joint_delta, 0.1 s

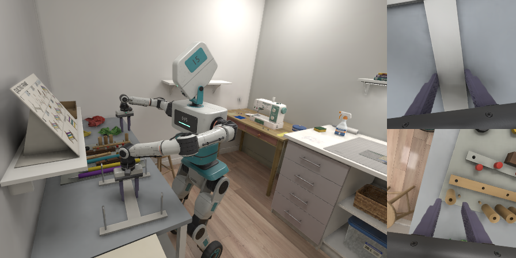R joints 108 114 -98 98 -96 100 -103, 230 -631 105, 0 0 -100, 100 -5 0, 44. L joints 94 9 -110 73 -81 73 -46, 514 27 16, 1 1 -100, 95 -30 0, 56. Torso joints 324. Base. Camera 858 813 709, -65 -67 -35, -74 67 7

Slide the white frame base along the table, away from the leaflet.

R500502499501499498499500 L514527498567495496554487
